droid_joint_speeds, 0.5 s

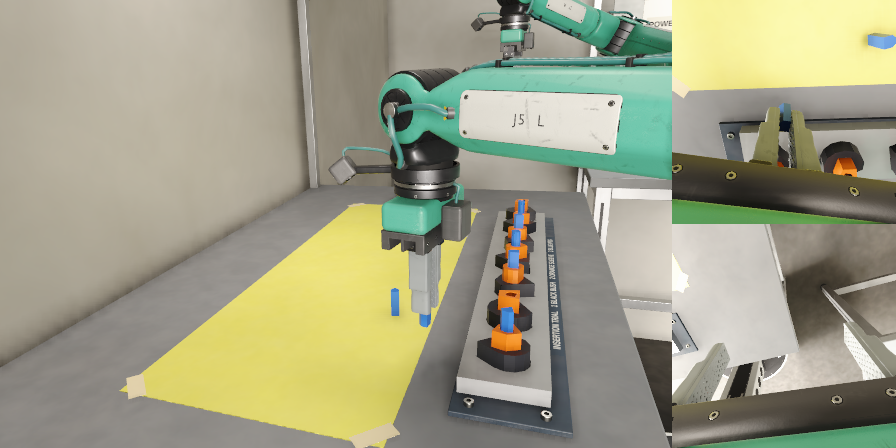R joints 115 65 -88 112 -71 108 -129, 480 -344 267, 0 0 -100, 0 -100 0, 110. L joints 74 87 -73 113 90 -92 18, 454 510 77, 0 0 -100, -13 -99 0, 10. Torso joints 570. Base. Camera 309 1012 326, 43 -86 -29, -90 -43 -5

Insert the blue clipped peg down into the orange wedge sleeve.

[0.00, 0.00, 0.00, 0.00, 0.00, 0.00, 0.00, 0.00, -0.02, 0.10, 0.11, 0.37, 0.08, -0.06, -1.42, 1.00, 0.000, 0.000, 0.000, 0.000]
